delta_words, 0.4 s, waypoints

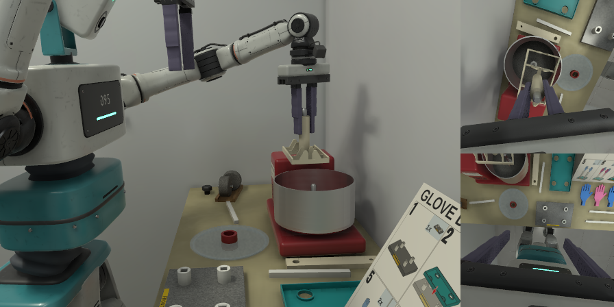R -99 -4 858, 0 100 0, -9 0 -100, 128. L 185 175 1050, 0 100 0, -91 0 -41, 27. Base. Camera 1281, -1 22 98, 100 5 0

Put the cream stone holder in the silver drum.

R right 0 tipaway 0 L right 20 down 59 near 17 cw 1 close 27 B500500500
